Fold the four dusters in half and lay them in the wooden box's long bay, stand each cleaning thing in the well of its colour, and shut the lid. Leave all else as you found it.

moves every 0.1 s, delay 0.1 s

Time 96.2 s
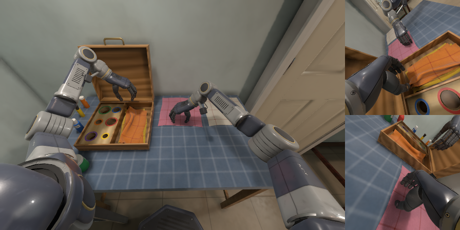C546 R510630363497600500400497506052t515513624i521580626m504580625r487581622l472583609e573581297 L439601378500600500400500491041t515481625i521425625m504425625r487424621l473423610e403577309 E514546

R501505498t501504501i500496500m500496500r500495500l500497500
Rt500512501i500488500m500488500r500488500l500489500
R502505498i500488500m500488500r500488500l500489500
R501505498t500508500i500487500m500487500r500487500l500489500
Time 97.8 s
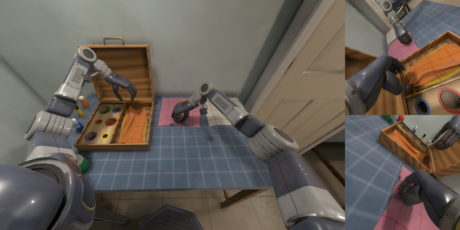C546 R510630363496600500400496506003t516539622i521555623m504559624r487559622l472560610e573581296 L439601378500600500400500491041t515481625i521425625m504425625r487424621l473423610e403577309 E514546

Rt501508497i500497499m500497499
Rt500500501i500500501m500499501r500498500l500498500
R503506498t501497501i500502501m500500501
Rt500495502i500503502
Rm500500501r500498500l500499500
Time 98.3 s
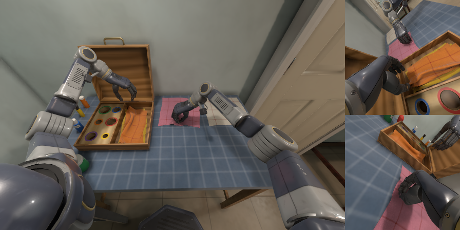C546 R510630363496600501400496506000t515543621i521553623m504557623r487555622l473556610e573582296 L439601378500600500400500491041t515481625i521425625m504425625r487424621l473423610e403577309 E514546

R502506498t500494502m500501501
Rt500494502i500504501
Rt500493503i500505502
hold
Rm500501502
Rl500499500
hold
R503506498i501503501m500501501r500499500
R501500499500500500500m500501501l500499500
R502499499
